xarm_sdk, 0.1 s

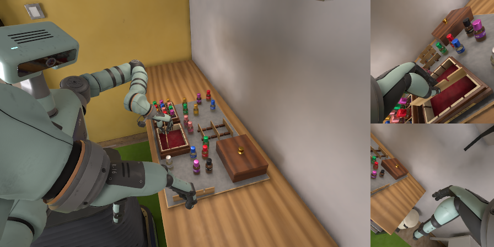R 336 -408 419, 0 0 -100, 100 0 0, 81, tips 13 -10 103, 18 89 104, 3 90 105. L 416 110 97, 0 0 -100, -100 -5 0, 1, tips 12 -30 105, 18 -42 105, 3 -45 105. Base. Camera 361 -557 685, 16 75 -64, 96 -27 -7
right.set_servo_cartesian([336.1, -407.9, 418.9, -180.0, -0.1, 90.0])
right.set_gripper_position(850)
right.move_thumb(12.6, -10.3, 103.3)
right.move_index(17.8, 89.0, 104.3)
right.move_middle(3.4, 89.6, 105.3)
left.set_servo_cartesian([415.7, 110.3, 96.5, -179.8, 0.0, -87.0])
left.set_gripper_position(6)
left.move_thumb(11.9, -30.2, 104.8)
left.move_index(17.7, -41.9, 105.4)
left.move_middle(3.4, -44.8, 105.2)
base.move(0.0, 0.0, 0.0)

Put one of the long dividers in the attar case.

left.set_servo_cartesian([416.9, 111.0, 95.4, -180.1, -0.1, -85.8])
left.set_gripper_position(0)
left.move_thumb(12.5, -33.7, 103.8)
left.move_index(17.9, -43.6, 104.9)
left.move_middle(3.5, -44.3, 105.0)
base.move(0.0, -0.2, 0.0)
